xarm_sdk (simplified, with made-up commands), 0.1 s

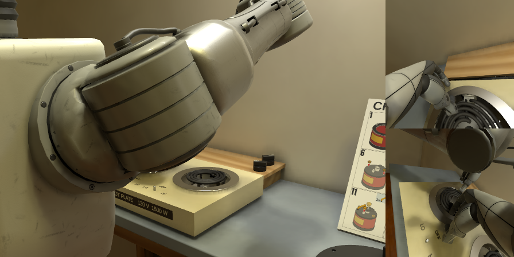R 494 228 79, -11 7 -99, 77 64 -4, 14, tips 16 29 122, 18 72 124, 7 47 79, -11 43 71. L 634 323 80, 3 -13 -99, -87 -50 4, 14, tips 16 -29 123, 18 -72 124, 7 -47 80, -11 -43 71. Base. Camera -159 -488 412, 75 62 -23, 64 -77 -2
right.set_servo_cartesian([493.8, 228.3, 79.2, -177.5, -7.1, 129.6])
right.set_gripper_position(118)
right.move_thumb(16.1, 29.1, 122.3)
right.move_index(17.6, 72.1, 123.6)
right.move_middle(7.1, 47.3, 79.4)
right.move_ring(-10.8, 43.3, 71.0)
left.set_servo_cartesian([633.9, 323.2, 80.3, 177.7, -7.3, -59.8])
left.set_gripper_position(117)
left.move_thumb(16.1, -29.0, 122.7)
left.move_index(17.8, -72.3, 124.1)
left.move_middle(7.1, -46.7, 79.8)
left.move_ring(-10.7, -43.4, 71.1)
base.move(0.0, 0.0, 0.0)

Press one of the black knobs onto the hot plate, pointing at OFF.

right.set_servo_cartesian([494.2, 228.2, 84.2, -177.5, -7.1, 129.6])
right.move_thumb(15.9, 29.0, 122.3)
right.move_index(17.6, 71.3, 123.4)
right.move_middle(7.1, 47.5, 79.3)
right.move_ring(-10.8, 43.1, 70.8)
left.set_servo_cartesian([634.2, 323.0, 85.9, 177.7, -7.3, -59.8])
left.set_gripper_position(112)
left.move_thumb(16.3, -30.4, 122.7)
left.move_index(17.8, -70.8, 124.1)
left.move_middle(7.1, -46.8, 79.7)
left.move_ring(-10.7, -43.7, 71.0)
base.move(0.0, 0.2, 0.0)
